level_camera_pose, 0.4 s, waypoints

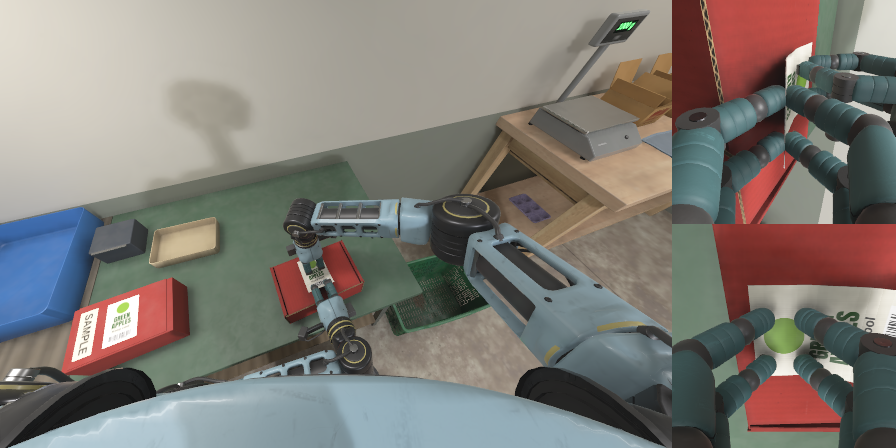R -75 612 291, 0 100 1, 41 1 -91, 12, tips 19 -13 131, 19 15 131, -19 15 131, -19 -14 130. L -42 605 211, -36 45 82, -18 -89 41, 0, tips 19 7 129, 19 -5 129, -19 -5 129, -19 6 129. Base. Head 0 55. Camera 712, 0 82 57, 100 0 0
R481653323500600501541501409012t500500500i500500500m500500500r500500500 L489651303464545582482411541000t500500500i500500500m500500500r500500500 B500500500 E500500

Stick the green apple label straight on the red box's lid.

R482655323500600500541500409015t499497501r500497501 L489650303464545582482411541000t500503500i500498500m500498500r500502500
